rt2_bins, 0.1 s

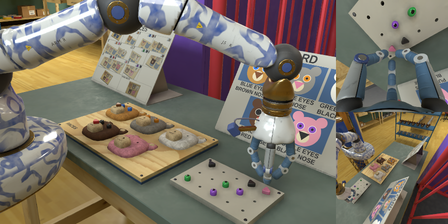R 464 -473 65, 0 -1 -100, 91 42 -1, 18, tips 0 -18 146, 15 8 146, -15 8 146. Base. Camera -158 -793 488, 64 66 -38, 72 -69 0

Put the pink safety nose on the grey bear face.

0 128 128 124 129 127 127 223 128 128 128 128 128 128 128 128 128 128 128 128
